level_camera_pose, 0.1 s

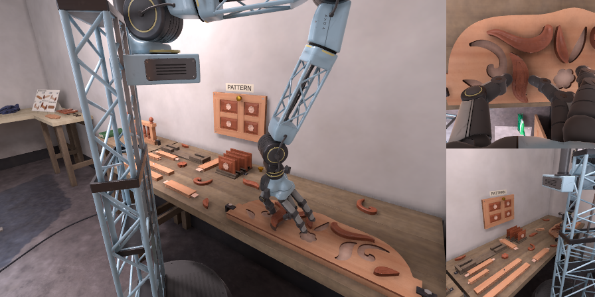R 199 536 742, 17 97 14, 73 -3 -68, 32, tips 0 -29 176, 30 111 167, 0 26 178, -30 110 167. Camera 584, -1 35 94, 100 2 0
R550634435517597514573497432032t500500500i500500500m500500500r500500500

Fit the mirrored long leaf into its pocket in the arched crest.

R550636436517597514573497432017t500502499m500495499
